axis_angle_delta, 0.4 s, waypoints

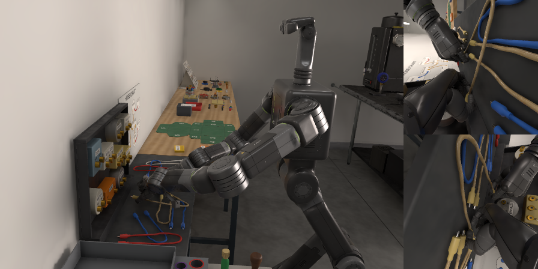R 515 -66 823, 54 -49 -69, 59 80 -11, 5, tips 17 33 107, 18 62 108, 6 43 74, -10 40 66, -21 39 60. L 584 73 844, 70 -15 -69, 21 98 0, 0, tips 17 -36 106, 19 -53 108, 6 -45 62, -10 -42 56, -22 -42 51. Base. Camera 327 1339 1513, 2 -96 -29, -100 -3 4

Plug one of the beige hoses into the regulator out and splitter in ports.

right position: -0.2 -0.2 -0.7; rotation: -0.56 0.78 -0.29 0.9; gripper: 0.0; thumb: 0.0 0.3 0.0; index: 0.1 -0.6 0.0; middle: 0.0 0.1 0.0; ring: 0.0 -0.1 0.0; little: 0.0 0.0 0.0
left position: 0.1 0.0 0.0; rotation: -0.22 0.90 -0.37 0.1; thumb: 0.2 -0.7 -0.3; index: 0.2 0.7 -0.4; middle: 0.0 0.0 0.0; ring: 0.0 0.0 0.0; little: 0.1 0.0 0.0
base: 0.0 0.0 0.0
